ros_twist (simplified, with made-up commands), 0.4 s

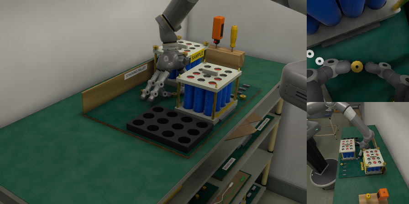R 641 146 20, -28 3 -96, -2 100 3, 26, tips 0 -25 158, 30 125 157, 0 24 160, -30 125 157. Base. Camera -393 843 623, 77 -45 -45, -50 -87 2

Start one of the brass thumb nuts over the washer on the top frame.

twist: {linear: {x: 0.000, y: 0.000, z: -0.003}, angular: {x: 0.00, y: 0.00, z: 0.00}}
gripper: {position: 0.021}
thumb: {thumb_x: 0.000, thumb_y: -0.005, thumb_z: 0.000}
index: {index_x: 0.000, index_y: 0.000, index_z: 0.000}
middle: {middle_x: 0.000, middle_y: -0.008, middle_z: 0.000}
ring: {ring_x: 0.000, ring_y: 0.000, ring_z: 0.000}
cmd_vel: {linear: {x: 0.000, y: 0.000}, angular: {z: 0.000}}
